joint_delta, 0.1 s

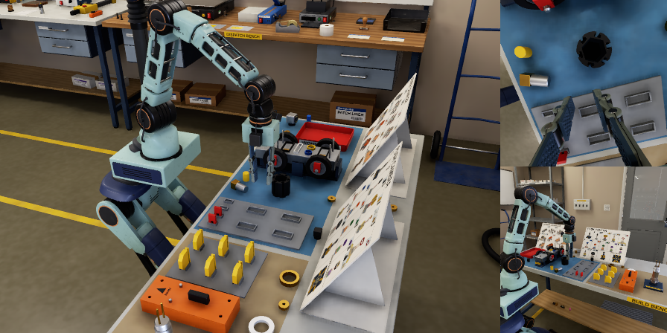R joints 20 15 6 108 -1 58 -103, 452 -107 100, 0 1 -100, 100 0 0, 35. Torso joints 245. Base. Camera 877 -1221 848, -33 79 -51, 93 37 -3

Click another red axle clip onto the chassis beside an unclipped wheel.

R548477480544505482431501 B500500500
